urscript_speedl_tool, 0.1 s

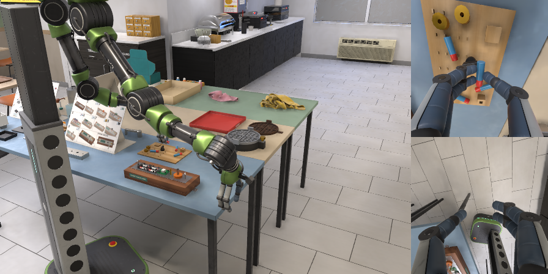R 75 701 1043, 0 100 0, -58 0 -82, 46, tips 0 -32 145, 12 31 147, -12 31 147. L -245 837 1877, 1 100 0, 46 -1 89, 9, tips 0 14 145, 12 -12 147, -12 -12 147. Base. Camera 902, -1 40 92, 100 2 0

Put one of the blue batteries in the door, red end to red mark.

speedl(in_tool([0.000, 0.000, 0.000, 0.00, 0.00, 0.00]), a=5) # right
rq_move(161) # right
set_thumb([0.000, 0.000, 0.000]) # right
set_index([0.000, 0.000, 0.000]) # right
set_middle([0.000, 0.000, 0.000]) # right
speedl(in_tool([-0.058, -0.240, -0.084, 0.03, 0.05, 0.07]), a=5) # left
rq_move(255) # left
set_thumb([0.000, 0.000, 0.000]) # left
set_index([0.000, 0.000, 0.000]) # left
set_middle([0.000, 0.000, 0.000]) # left
set_base([0.000, 0.000, 0.00])
